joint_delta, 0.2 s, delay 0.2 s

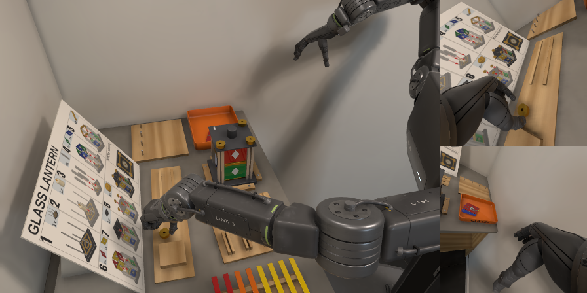R joints 11 124 13 132 97 -67 68, 400 -308 251, 0 0 -100, 95 -32 0, 81, tips 13 -10 103, 18 89 104, 3 90 105, -11 90 102, -24 88 86. L joints 99 35 -116 60 103 -39 5, 702 254 43, 0 0 -100, -96 29 0, 22, tips 12 -16 104, 12 -64 105, 6 -37 62, -9 -34 56, -18 -33 50. Torso joints 656. Base. Camera 450 691 695, 19 -75 -64, -97 -23 -1

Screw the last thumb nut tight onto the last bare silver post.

R499500500500500500500500 L483496501493496513499501t500499500i500501500m500501500r500500500l500500500 B500500500
